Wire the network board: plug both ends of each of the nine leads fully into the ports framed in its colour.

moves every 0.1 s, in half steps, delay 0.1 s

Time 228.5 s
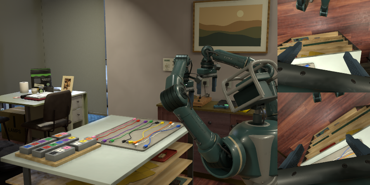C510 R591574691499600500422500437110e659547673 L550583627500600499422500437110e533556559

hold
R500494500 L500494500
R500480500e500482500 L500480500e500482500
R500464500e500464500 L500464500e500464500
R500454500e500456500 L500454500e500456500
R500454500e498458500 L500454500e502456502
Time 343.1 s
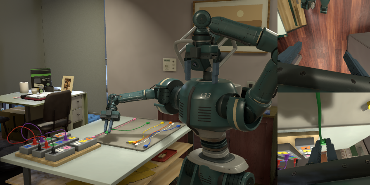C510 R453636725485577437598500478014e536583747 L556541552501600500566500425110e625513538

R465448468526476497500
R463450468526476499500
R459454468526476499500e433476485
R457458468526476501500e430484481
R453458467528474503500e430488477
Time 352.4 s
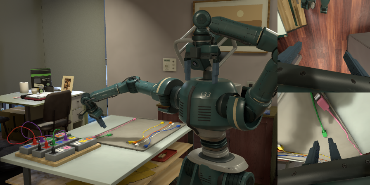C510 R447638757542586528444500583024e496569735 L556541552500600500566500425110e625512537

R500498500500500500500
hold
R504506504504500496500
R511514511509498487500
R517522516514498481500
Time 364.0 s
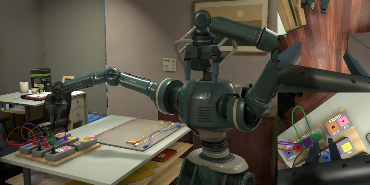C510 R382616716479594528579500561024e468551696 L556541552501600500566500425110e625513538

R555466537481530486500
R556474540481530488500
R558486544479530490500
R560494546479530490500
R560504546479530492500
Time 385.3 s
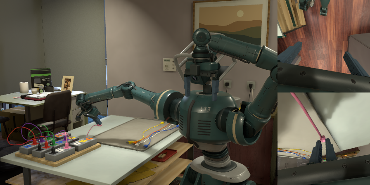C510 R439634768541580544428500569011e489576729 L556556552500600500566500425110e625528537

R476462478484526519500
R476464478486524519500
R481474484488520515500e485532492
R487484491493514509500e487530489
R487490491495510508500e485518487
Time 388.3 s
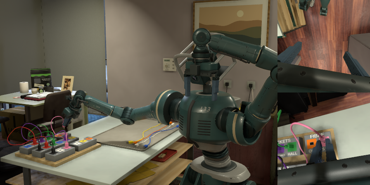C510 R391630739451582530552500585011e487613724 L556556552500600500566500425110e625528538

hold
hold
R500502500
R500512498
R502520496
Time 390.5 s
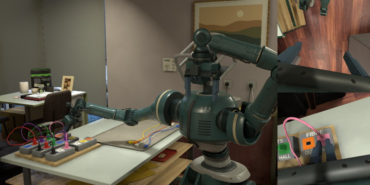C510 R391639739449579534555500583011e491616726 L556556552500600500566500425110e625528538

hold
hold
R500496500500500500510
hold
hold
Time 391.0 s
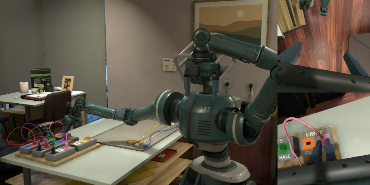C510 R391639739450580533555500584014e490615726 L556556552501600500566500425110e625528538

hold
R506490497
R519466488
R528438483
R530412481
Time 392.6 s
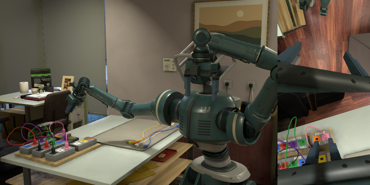C510 R398608734450580533555500584024e487605727 L556556552500600500566500425110e625528538

R500474500e500474500 L500474500e500474500
R500458500e500460500 L500460500e500460502
R500452500e500454500 L500452500e498456502
R500452500e500454500 L500450500e498456502
R500458500e500458500 L500458500e500458500
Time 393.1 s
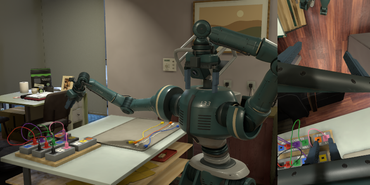C510 R398599734450580533555500584024e487597727 L556547552500600500566500425110e625520538

R500470500e502466500 L500472500e504462496
R500488500 L500488500
hold
hold
hold
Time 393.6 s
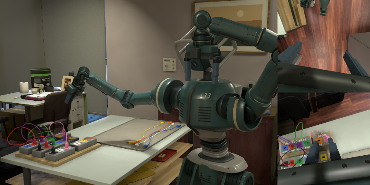C510 R398593734450580533555500584024e488590727 L556541552501600500566500425110e625513538

hold
B501501498
L500500500 B506503487
B515506470
B523509455
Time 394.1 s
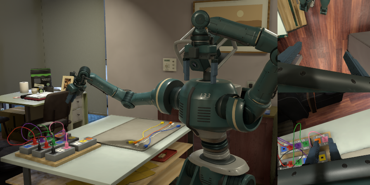C510 R401593737451580534557500582024e488590728 L554541551500600500564500423110e623513536

B526511449
B523510454
B515507470
B507503486
B506504485
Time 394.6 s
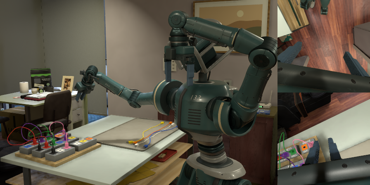C510 R412593753457580541569500573024e498590731 L535541546501600500551500414110e601513520

B513509470
B520513455
B523515450
B520513456
B513509471
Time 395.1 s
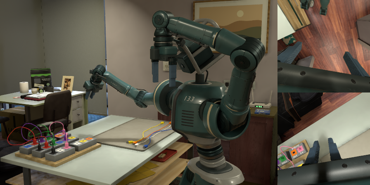C510 R426593765463580547578500562024e508590731 L520541543501600500539500408110e584513510

B506504486
B506506484
B512512469
B519517454
B521519450
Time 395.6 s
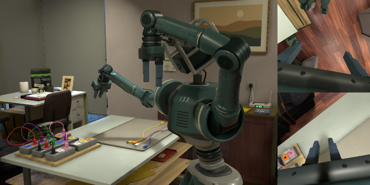C510 R439593772468580550584500554024e516590731 L510541542500600500530500405110e570513503

B518516457
B510510473
hold
hold
hold
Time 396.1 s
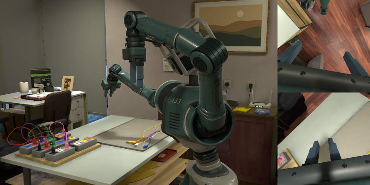C510 R453593778473580553589500545024e527590728 L499541541501600500519500402110e551513495

hold
hold
hold
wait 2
R496498498
R489496493502498502500
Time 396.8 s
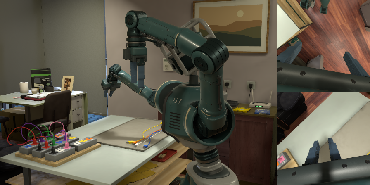C510 R453593778473580553589500545024e527590728 L499541542500600500520500402110e552513495

R479492486502496504500
R472488479501494506500
R466484475503494506500
R459484468503492506500
R454482459501490508500e488480501
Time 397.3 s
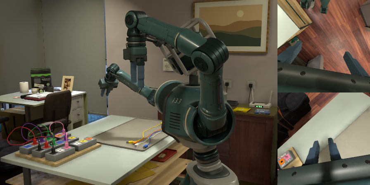C510 R447590774468578554588502548024e526587728 L499541542500600500520500402110e552513495

R450480453501490510500e486484499
R449482449501490512500
R449482445501488512500
R452486441499488510500
R454490437497488510500
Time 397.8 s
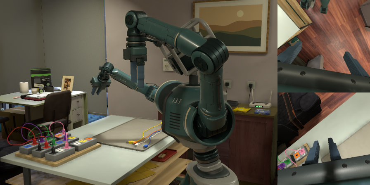C510 R433585761456574552582509556024e523581728 L499541542500600500520500402110e552513495

R458496436495490510500
R466500436493492509500
R474506439491492507500e502468500 Le498500500
R481514444489494507500e508464501
R491520449485498507500e510456499
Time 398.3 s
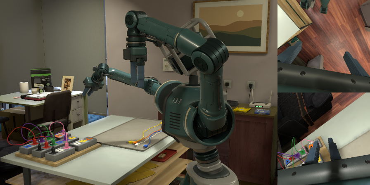C510 R422585744446572544576518563024e522571728 L499541542500600500520500402110e552513495

R502532454484502502500e518460500
R514540461480504500500e520462500
R523542470476508500500e526458499
R534548479474514499500e530458497
R544552486472520497500e534464497
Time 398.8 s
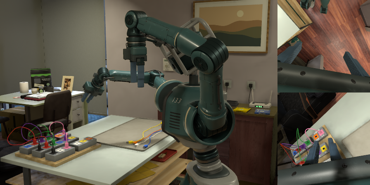C510 R424593733444576534577531556024e527559728 L499541542500600500520500402110e551513495

R553554493468524497500
R560558500466528497500
R568558505464532497500
R574556505464536497500
R578556508462540496500e551486497
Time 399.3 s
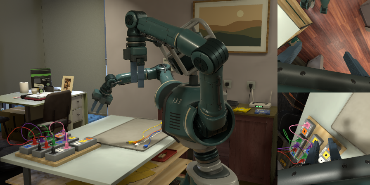C510 R438608731452585521587543525024e539550727 L499541542500600500520500402110e551513495

R580556506462542496500e553492497
R580554504462544498500e553490493
R578550502462546498500e551490491
R576548499462548498500e551500493
R575546497462548498500e551504493
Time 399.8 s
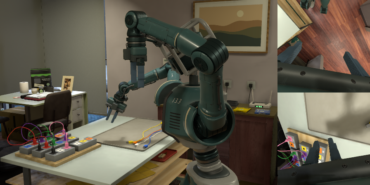C510 R460623732458591507587542473024e553546725 L499541542500600500520500402110e551513495

R569542493464548500500e549502491
R563538490466546501500e545502488
R557536488468542501500e541506490
R552532485470540501500e539508490
R546528484472538499500e535508491
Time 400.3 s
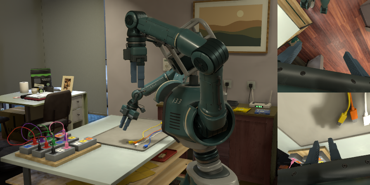C510 R478634729457590495563526427024e566547722 L499541541501600500520500402110e551513495

R540526486474534499500
R531522487478528500500
R527518487480524500500
R521514488484520500500e525508492
R517510492488516501500e519510494
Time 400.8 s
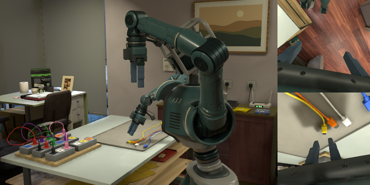C510 R488641725454588487537506407024e574549720 L499541542500600500520500402110e551513495

R511508493492510499500e510506497
R506504497496506500500
hold
hold
R498500500500500502500
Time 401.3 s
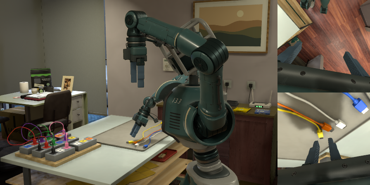C510 R491642724452587486529500404024e577551719 L499541542500600500520500402110e551513495

R496502504497502510500
R493504509494504518500
R493508509494504523500
R493514505491504527500
R494516503491506529500
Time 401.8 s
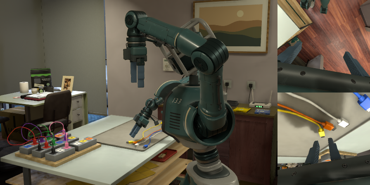C510 R490644725442580484527500404024e582558718 L499541542500600500520500402110e551513495

R494518501493506527500
R496516500494506523500e532570477
R496514500496504518500e522550482
R496514500497502510500e505528494
R498514500e494510503
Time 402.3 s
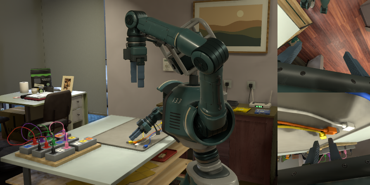C510 R488648725424563483522500402024e593578712 L499541542500600500520500402110e551513495

R498508500
R500504500
hold
hold
R500500500500500500476
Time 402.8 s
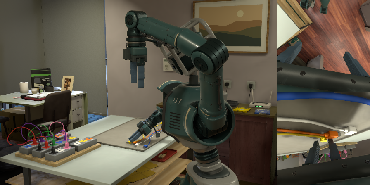C510 R488650725423562483522500402024e592580712 L499541542500600500520500402110e551513495

hold
hold
hold
hold
hold
R496478496503492494500e489462513
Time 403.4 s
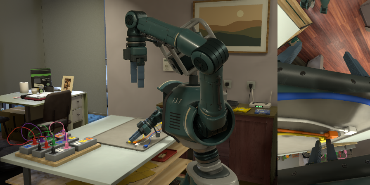C510 R488650725423562483522500402014e592580712 L499541542500600500520500402110e551513495

R493456489503484490500e470430523
R488454483506476484500e463428525
R488458483506472482500e460440522
R487458485508470483500e456448520
R485458487510468483500e456454518
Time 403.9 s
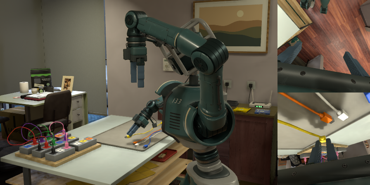C510 R485639722436571472540500408014e585565717 L499541542500600500519500402110e551513495

R483460486510468483500e456462516
R483462486510470483500e452468515
R481462484512470483500e454474514
R479462484513470485500
R477464486513470485500
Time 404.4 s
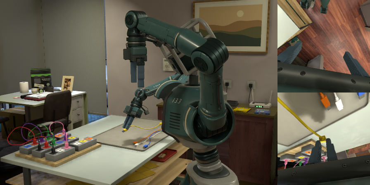C510 R480628718458584464565500424014e573555722 L499541542500600500520500402110e551513495

R475464486515470485500
R473466485515468487500
R473468485515468489500
R472470483517470490500
R470470483519470490500
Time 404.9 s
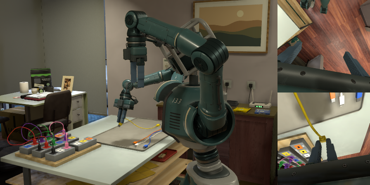C510 R474619714480593468584500446014e559551725 L499541542500600500520500402110e551513495

R468472483519470492500e445518513
R467474485519470492500
R465474485519470494500
R464478482519468494500
R461480484520468496500
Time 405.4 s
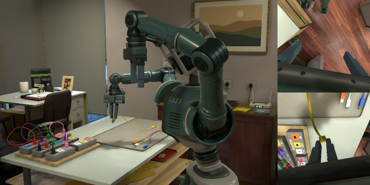C510 R464611710495598482596500472014e543556729 L499541542500600500520500402110e551513495

R461482484520470498500
R459486484520470498500
R459488484520470498500
R457492484520470500500
R457494484522468502500e428560477
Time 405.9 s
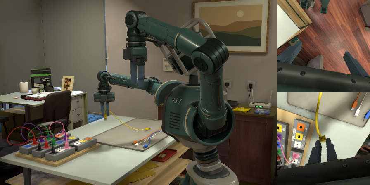C510 R453607705500600501600500501014e524571729 L499541542500600500520500402110e552513495

R457500484522468504500
R457504484520470504500
R457510486520470506500e462516480
R457512488520468506500e471504485
R461518488519468508500e479508488
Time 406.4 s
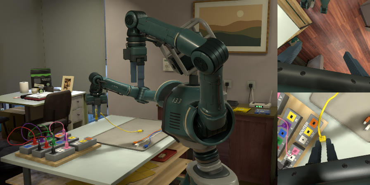C510 R442608702494598519595500530014e508583723 L499541542500600500519500402110e552513495

R463524490519470510500
R465528493517470510500
R467530493517468512500
R471534493517468514500
R474538495517470514500
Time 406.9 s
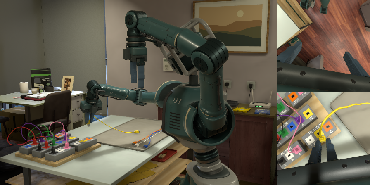C510 R432615699478592532582500557014e504585720 L499541542500600500520500402110e551513495

R478540498515470513500
R482540500513468513500
R484542500513468515500
R486542501513470515500
R490536503509476513500
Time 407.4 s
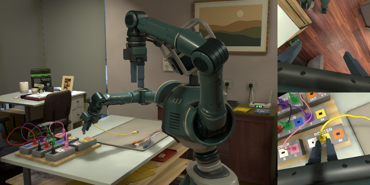C510 R426627699456583535562500578014e510585723 L499541542500600500520500402110e551513495

R494528503505484509500
R498516502504492504500
hold
hold
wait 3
R499504506
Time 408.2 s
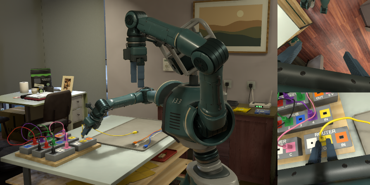C510 R425631700448579534554499584014e514584725 L499541542500600500520500402110e551513495

R499508512498502502500
R499510510
R500512504
R500512502
R500514500
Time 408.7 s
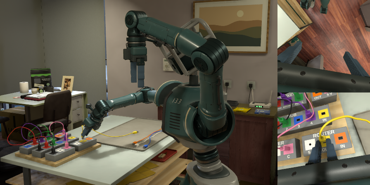C510 R425634701448579533555500584014e515583726 L499541542500600500520500402110e551513495

R500516500
R500518500
R500524500500500498500
R500534500498500496500
R500542500497500494500
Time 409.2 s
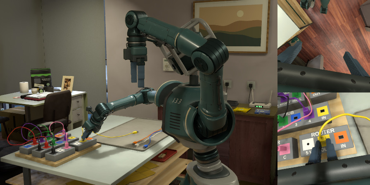C510 R425637701448578534555500584014e515584725 L499541541500600500520500402110e551513495

R500550500495500491500
R500546500
hold
hold
R500528500497498494500
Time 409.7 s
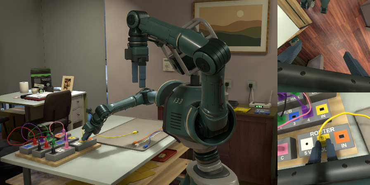C510 R425639701448578534555500583014e514586725 L500541541500600500520500402110e552513495

R500514500498498496500
R500504500
R500498500500500498500
R500496500500500500500
hold
